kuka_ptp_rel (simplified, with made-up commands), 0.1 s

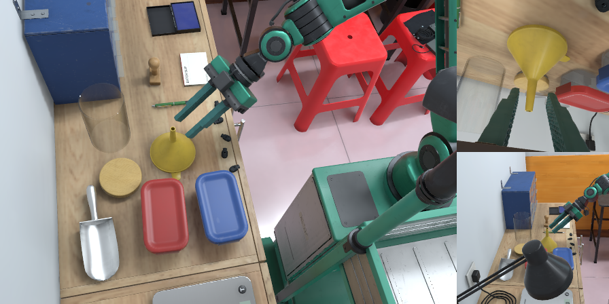R joints -1 42 72 122 -1 8 123, 450 530 117, -29 73 -61, -93 -37 0, 40. Camera -48 634 997, 42 -19 -89, -20 -97 12

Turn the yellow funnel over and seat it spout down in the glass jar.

PTP_REL {A1 -0.58, A2 0.36, A3 -0.32, A4 -0.12, A5 0.23, A6 -0.36, A7 -0.14}
